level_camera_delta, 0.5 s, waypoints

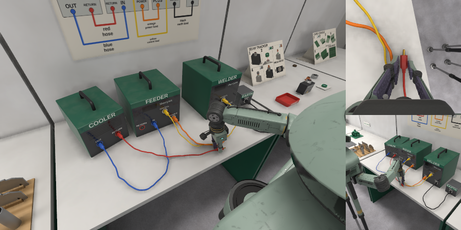R 231 679 568, 21 97 6, 25 1 -97, 21. Base. Camera 1552, 0 63 77, 100 0 0

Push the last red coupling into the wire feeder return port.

R500501499499500500479
